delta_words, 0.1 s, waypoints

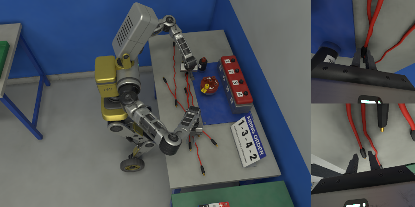R 193 1314 591, -2 91 -41, 100 0 -4, 30. L 211 1310 1120, 1 91 42, -100 0 3, 14. Base. Camera 2168, -1 84 55, 100 1 0

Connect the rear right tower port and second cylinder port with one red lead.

R down 18 near 10 ccw 1 L right 1 close 14 B501500500
